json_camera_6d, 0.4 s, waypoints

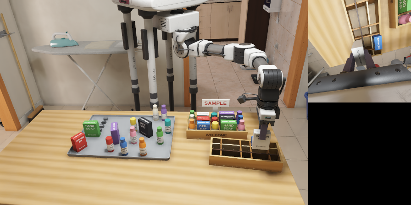R 403 117 963, 7 87 48, 23 -49 84, 27. Base. Camera 759, -7 -87 -49
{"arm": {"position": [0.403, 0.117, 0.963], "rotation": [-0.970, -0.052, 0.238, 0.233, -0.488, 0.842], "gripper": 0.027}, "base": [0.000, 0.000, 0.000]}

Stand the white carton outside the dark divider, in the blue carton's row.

{"arm": {"position": [0.410, 0.120, 0.963], "rotation": [-0.969, -0.047, 0.243, 0.235, -0.489, 0.840], "gripper": 0.018}, "base": [0.000, 0.000, 0.000]}
